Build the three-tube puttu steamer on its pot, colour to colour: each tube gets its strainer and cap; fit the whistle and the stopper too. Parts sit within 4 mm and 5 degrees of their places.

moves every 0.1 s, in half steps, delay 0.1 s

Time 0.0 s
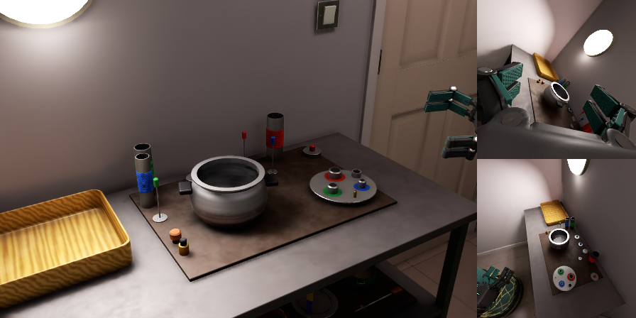C526 R596590469400507500497461592112e768575435

hold
B503500504
B510500515
B520501529
R494504505 B530501543
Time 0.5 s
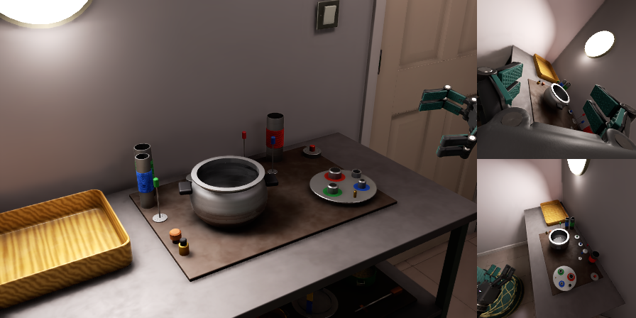C526 R592589470400507497494460592112e766575439

R493502503 B538502553
R496500500 B544502563
B548503569
B550503573
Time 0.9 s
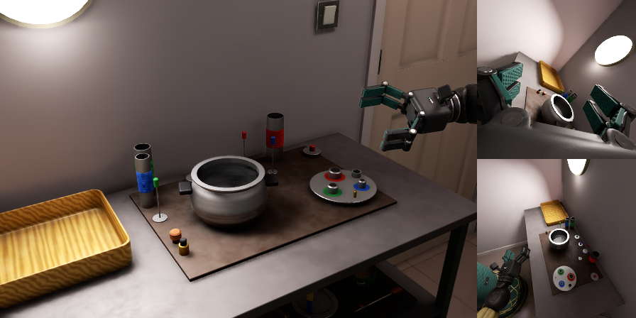C526 R562590477402507480479461589112e742575473

B550503572
B548503568
B543503562
B537502552
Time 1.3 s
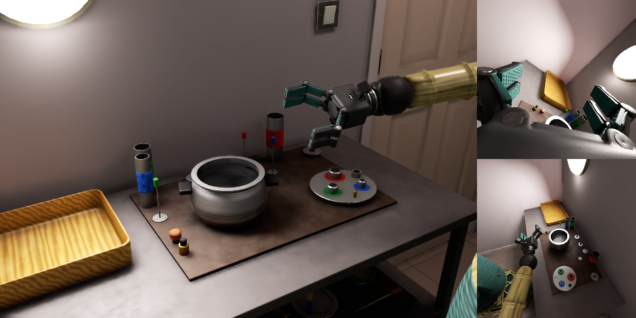C526 R525590478409507459460461583112e702575512

B528501539
B519501526
R505498498 B509501512
R504498500
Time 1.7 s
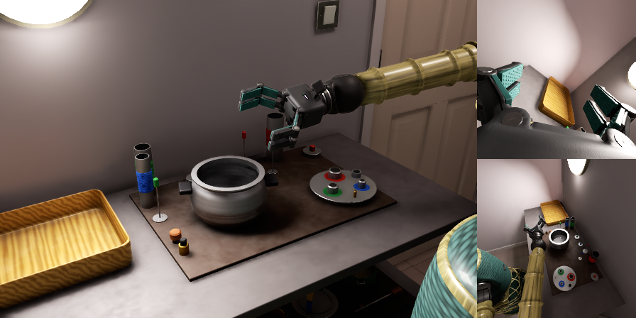C526 R507590476414507450451461578112e675575531

hold
hold
hold
B500500500
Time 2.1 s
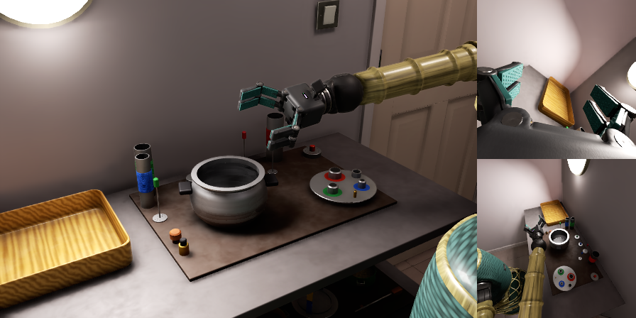C526 R507590476414507450451461578112e674575532

R498498505500502500500
R492500517500508500500
R487502530499514498500
R483504545498518496500
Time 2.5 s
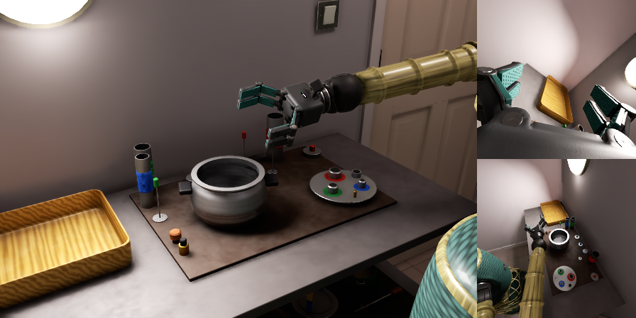C526 R506590479412507453455461580112e674575532

R479508560498522496500e504500498
R478512573498528495500
R482518585499534492500
R484524595499538487500e507504501
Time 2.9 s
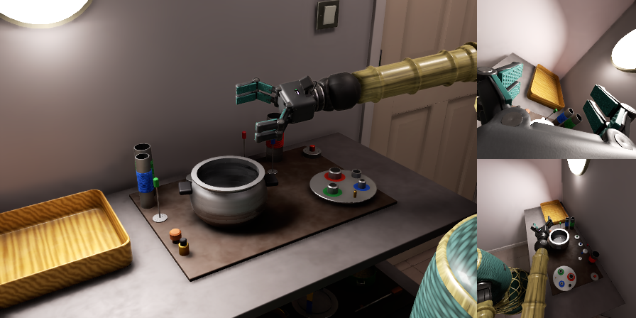C526 R502593495404511473471464589112e676576532

R488534604499540483500e507502501
R496542612500542480500e508506503
R507552618500542476500e508510503
R521562618499542470500e508510503
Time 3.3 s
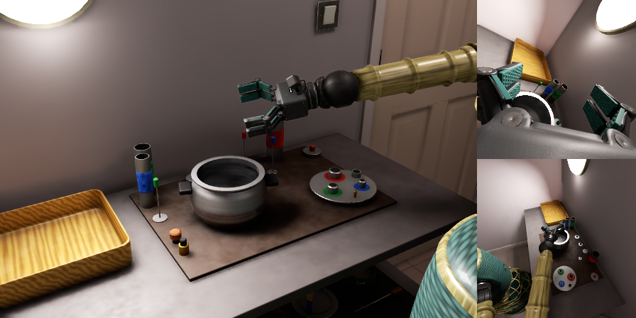C526 R501600516403522498491467594112e677577532

R532572615499542463500e508508503
R544578607497540460500e508508503
R558584599495536456500e507508501
R570586587492532453500e507506501
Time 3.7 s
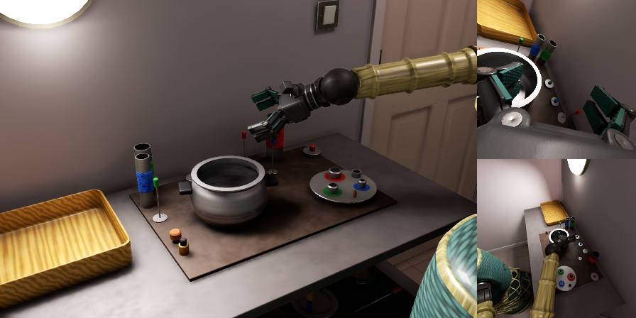C526 R510616540415547524509469595112e679579533

R579584572491528451500e507504501
R586578560488524450500e504504500
R591572546486520449500e504504500
R593564530481516449500e503504501
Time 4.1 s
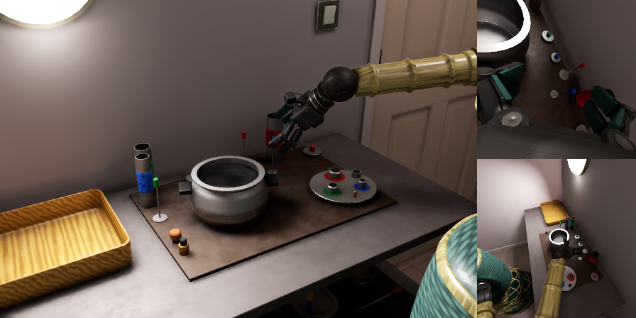C526 R528633555442575532517472595112e681582533

R592554518480512452500e503504501
R587546507479506454500
R581536499477504460500
R574528493477502464500
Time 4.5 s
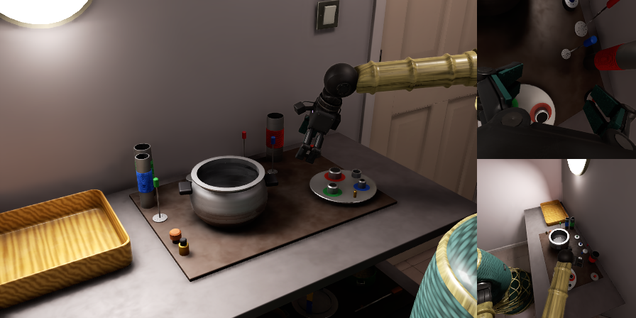C526 R547645558472593522515482597112e683583534

R566520490479498468500
R558514487480498472500
R547508487483498477500
R536504488487498482500
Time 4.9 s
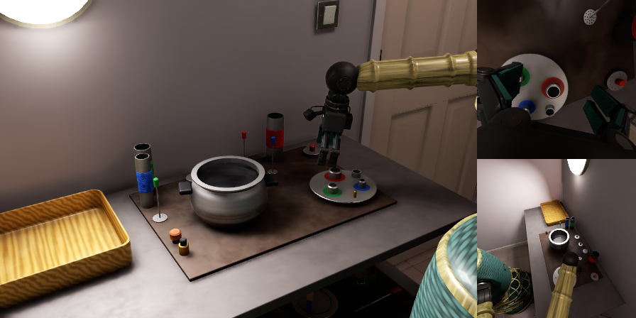C526 R561649556492599507512494599112e685584533

R526502490490498487500
R515500493494498492500
hold
R502500499499500498500
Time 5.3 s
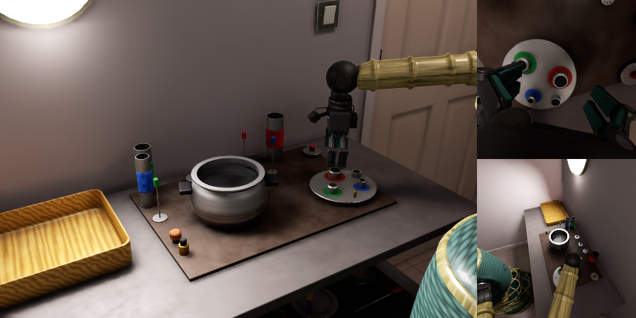C526 R566649554499600501510500600112e685584533

hold
hold
R499498498500500500460
R497498499500500500460
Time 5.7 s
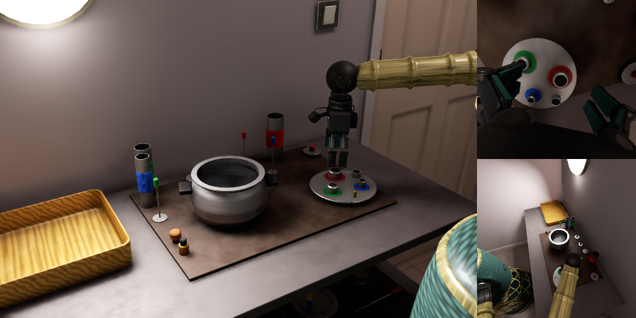C526 R566649554500600500510500599112e685584533

R499498498500500500460
R499500498500500500465
hold
hold
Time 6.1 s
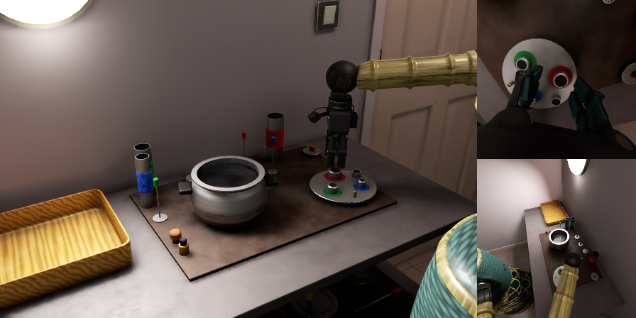C526 R566649554500600500510500599059e685584533

hold
R502508504
R505524511
R506540513
R506552513499500498500e501526513
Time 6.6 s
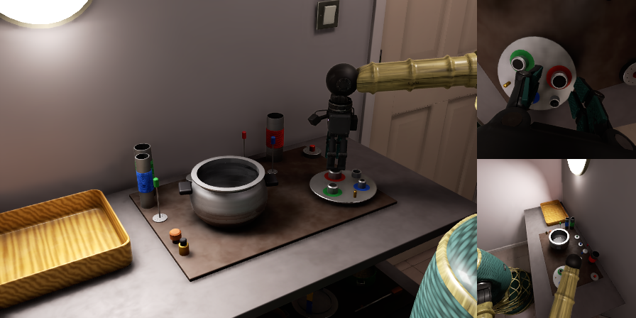C526 R567653556500600500510500599059e685585534

R503548507
R501536502
R501518497
R499506498
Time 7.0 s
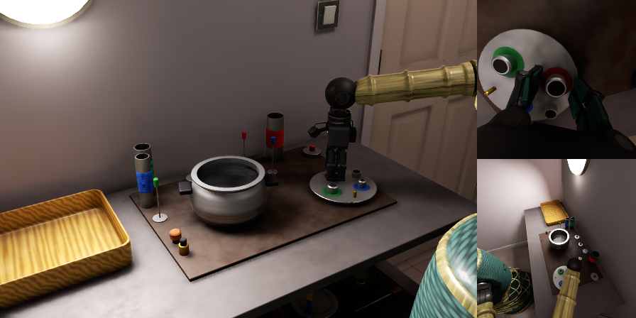C526 R567662557501600499510500600059e685589536

hold
R500498500500500500460
R499498498500500500460
R499498498500500500460
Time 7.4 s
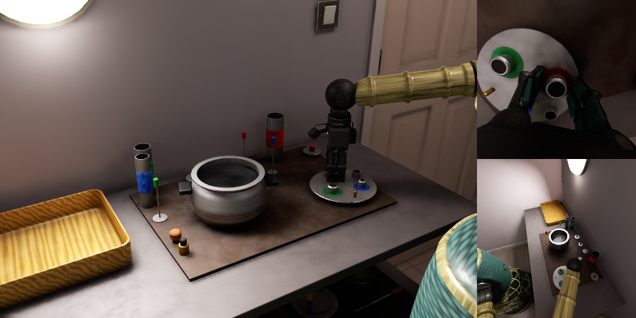C526 R567662557501600500510500600043e685589536

R499500498500500500490
R499500498500500500490
R499500498500500500490
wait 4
R494480496
R485458491
R465434481
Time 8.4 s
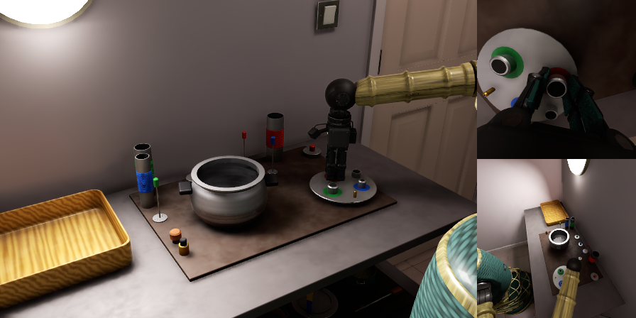C526 R567662557500600500510500600036e685589536

R447420471497502499500
R435422464497504499500
R432428463
R432432461500502500500
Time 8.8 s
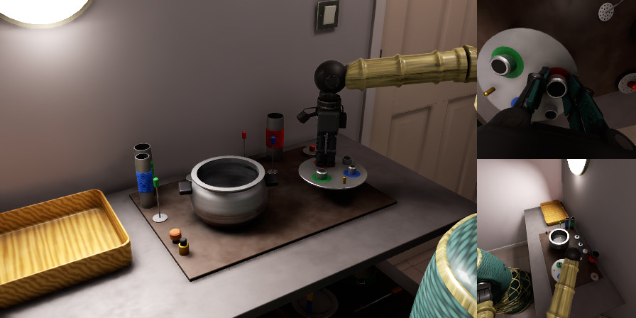C526 R557647552500600500512500599036e676580534

R431432459500504500500
R428434458
R427438456497504499500
R426444452497504499500
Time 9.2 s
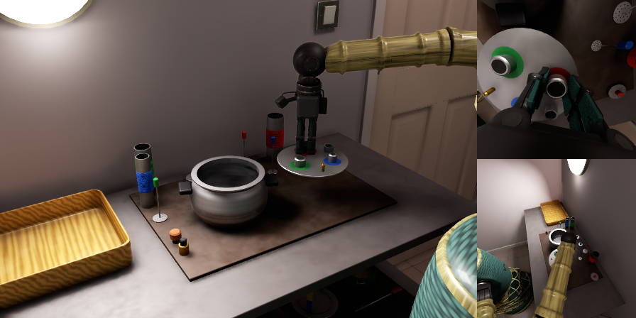C526 R542633544500600500514499599036e661569531

R423450451498504501500
R421458448498504501500
R421464446
R418476445500502500500
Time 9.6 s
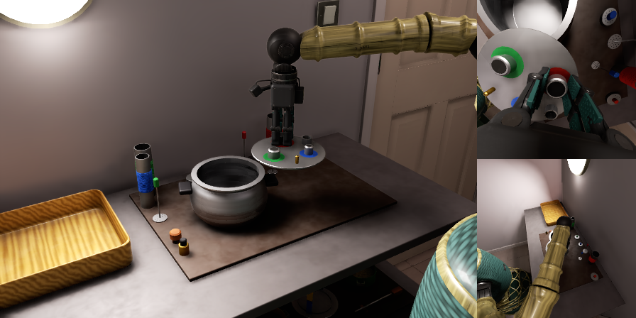C526 R525623533501600500518500598036e645561527

R418488445500504500500
R419504447497504499500
R423516451
R439518462498500501500
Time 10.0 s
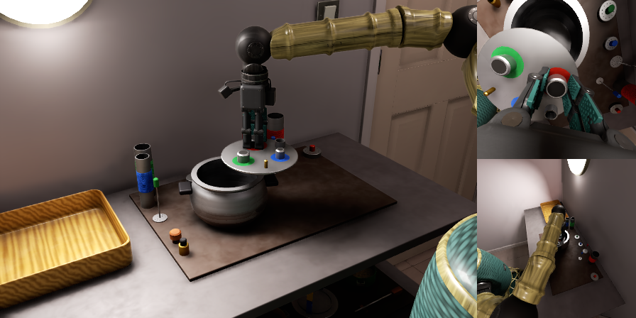C526 R507621522501600500520500598036e626556522

R459512472
R481504487498500501500
hold
hold
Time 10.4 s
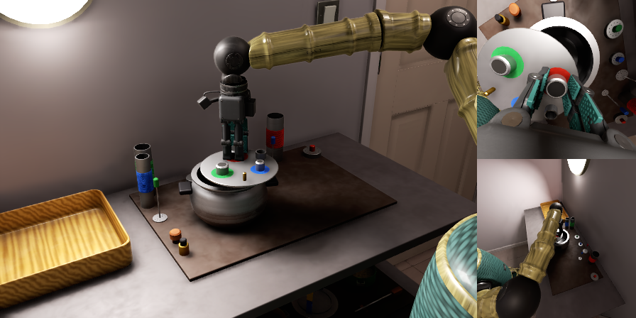C526 R496625516501600501521499598036e616556520

hold
hold
R501496497497500499500
R496498506
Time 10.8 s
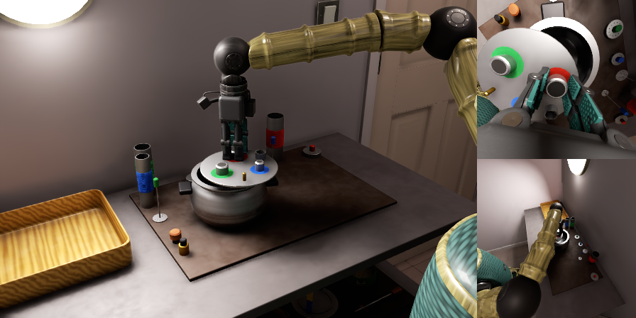C526 R496625516501600500521500598036e616556520

R489502518
R478510534496500500500
R471518548495500498500
R471518548
